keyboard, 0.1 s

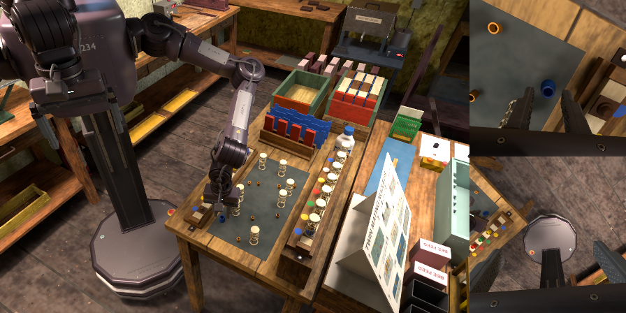R -286 369 465, 0 100 0, -90 0 -43, 110. L -29 824 613, 0 100 0, -99 0 15, 32. Base. Camera 864, 1 68 74, 100 -2 0

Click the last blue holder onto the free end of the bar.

L> f6
